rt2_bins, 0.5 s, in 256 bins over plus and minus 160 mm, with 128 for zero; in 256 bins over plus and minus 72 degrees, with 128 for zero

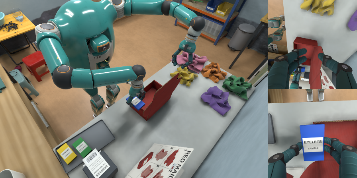R 512 -77 902, -1 -2 -100, 3 100 -2, 50, tips 0 -32 145, 12 35 146, -12 35 146. L 566 241 1008, 4 -34 -94, 99 14 -1, 29, tips 0 23 145, 12 -22 147, -12 -22 147. Base. Camera 823 -435 1633, -41 45 -79, 72 69 2

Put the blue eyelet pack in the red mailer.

0 143 212 100 128 128 128 184 128 128 128 128 128 128 128 128 128 128 128 128 128 128 128 198 128 128 128 128 128 128 128 128 128 128 128 128
